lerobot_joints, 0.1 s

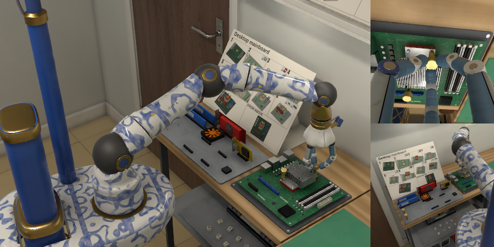R joints -18 66 -59 59 53 78 70, 664 -74 74, 1 0 -100, -18 -98 0, 15, tips 0 -16 146, 14 7 145, -13 6 146. Torso joints 537. Base. Camera -156 -1246 1212, 27 77 -57, 94 -35 -4
{"j1.pos": -17.7, "j2.pos": 66.0, "j3.pos": -58.9, "j4.pos": 58.8, "j5.pos": 52.9, "j6.pos": 78.3, "j7.pos": 69.9, "grip.pos": 10, "thumb_x.pos": 0.0, "thumb_y.pos": -16.2, "thumb_z.pos": 146.1, "index_x.pos": 13.6, "index_y.pos": 7.3, "index_z.pos": 145.1, "middle_x.pos": -13.5, "middle_y.pos": 5.5, "middle_z.pos": 145.7, "t1.pos": 537.1, "forward.pos": 0.0, "left.pos": 0.0, "turn_left.pos": 0.0}

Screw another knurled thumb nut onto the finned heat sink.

{"j1.pos": -17.9, "j2.pos": 67.0, "j3.pos": -61.3, "j4.pos": 58.3, "j5.pos": 55.3, "j6.pos": 79.8, "j7.pos": 96.2, "grip.pos": 0, "thumb_x.pos": 0.0, "thumb_y.pos": -7.2, "thumb_z.pos": 142.0, "index_x.pos": 4.2, "index_y.pos": 4.2, "index_z.pos": 140.5, "middle_x.pos": -4.2, "middle_y.pos": -0.3, "middle_z.pos": 140.5, "t1.pos": 537.2, "forward.pos": 0.0, "left.pos": 0.0, "turn_left.pos": 0.0}
